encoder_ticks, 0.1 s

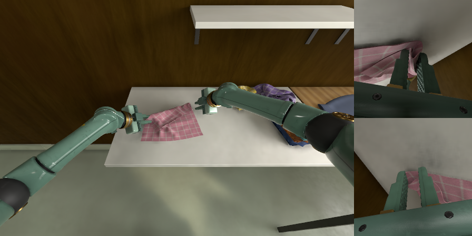R joints 81 25 -87 65 82 -42 -46, 708 -104 792, 52 40 -75, -81 -4 -58, 18. L joints 46 35 -46 92 66 -51 -36, 623 137 783, 57 -51 -64, 81 25 53, 14. Torso joints 247. Base. Head 0 48. Camera 185 0 1279, 67 0 -74, 0 -100 0
2972,2335,1057,2788,2980,1572,1529,18,2573,2445,1524,3093,2794,1466,1639,14,247,0,0,2048,2049,2593

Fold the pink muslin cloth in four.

2976,2337,1057,2795,2981,1567,1535,23,2575,2448,1524,3098,2793,1456,1647,22,247,0,0,2048,2049,2593
